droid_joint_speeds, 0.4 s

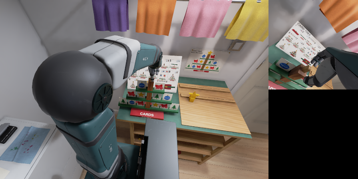R joints 106 -4 121 25 -10, -62 -449 1189, -11 0 -99, -15 -99 2, 46, tips 15 16 124, 21 77 126, 4 77 126. Torso joints 699. Base. Head -80 47. Camera -46 94 1650, 12 -67 -73, -98 -17 0

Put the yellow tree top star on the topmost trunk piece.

[0.09, 0.04, -0.05, 0.06, 0.38, 0.52, 0.000, 0.000, 0.000, 0.000, 0.000, 0.000, 0.000, 0.000, 0.000, 0.000, 0.000, 0.000, 0.000, 0.00, 0.00]
